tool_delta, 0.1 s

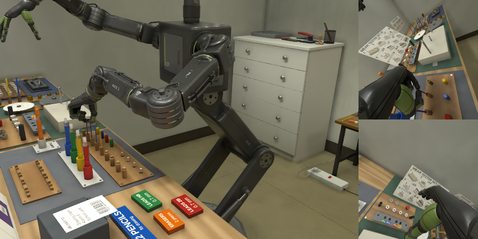R -579 150 1232, 0 100 0, -90 0 -44, 96, tips 15 -12 123, 21 106 124, 4 106 125, -13 107 122, -28 104 102. L -337 435 1098, -7 100 4, 90 8 -43, 0, tips 17 -36 106, 19 -52 108, 7 -44 73, -10 -40 65, -21 -39 59. Base. Camera 505, 0 36 93, 100 0 0

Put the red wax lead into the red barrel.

R500500500500500500500 L500500498500500500501t500498500i500503498m500500498r500499498l500500498 B500500500
